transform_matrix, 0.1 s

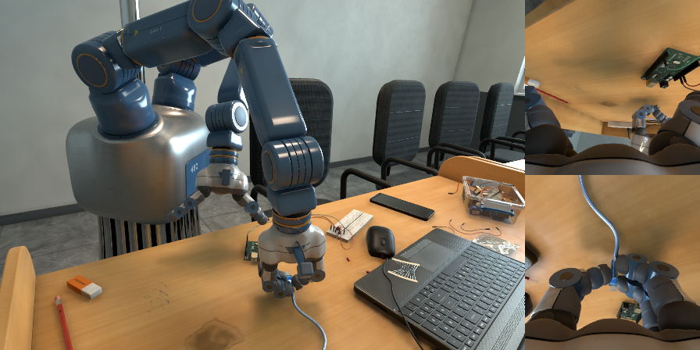R 526 -412 34, 8 8 -99, -94 -32 -10, 3, tips 0 -11 108, 15 12 109, -16 16 110. L 360 -316 71, 10 -47 -88, 88 45 -14, 115, tips 0 92 100, 15 -91 103, -15 -91 103. Camera 556 -853 386, -19 92 -35, 97 22 6
right matrix: 0.323 -0.943 0.079 0.526 -0.945 -0.317 0.083 -0.412 -0.053 -0.101 -0.993 0.034; gripper: 0.003; thumb: 0.000 -0.011 0.108; index: 0.015 0.012 0.109; middle: -0.016 0.016 0.110
left matrix: -0.460 0.882 0.105 0.360 0.757 0.452 -0.472 -0.316 -0.463 -0.138 -0.875 0.071; gripper: 0.115; thumb: 0.000 0.092 0.100; index: 0.015 -0.091 0.103; middle: -0.015 -0.091 0.103

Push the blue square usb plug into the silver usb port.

right matrix: 0.252 -0.968 0.016 0.486 -0.964 -0.250 0.094 -0.406 -0.087 -0.039 -0.995 0.033; gripper: 0.000; thumb: 0.000 -0.009 0.106; index: 0.015 0.010 0.108; middle: -0.015 0.012 0.108
left matrix: -0.418 0.905 0.078 0.357 0.782 0.402 -0.477 -0.312 -0.463 -0.139 -0.875 0.071; index: 0.015 -0.092 0.103; middle: -0.015 -0.092 0.103
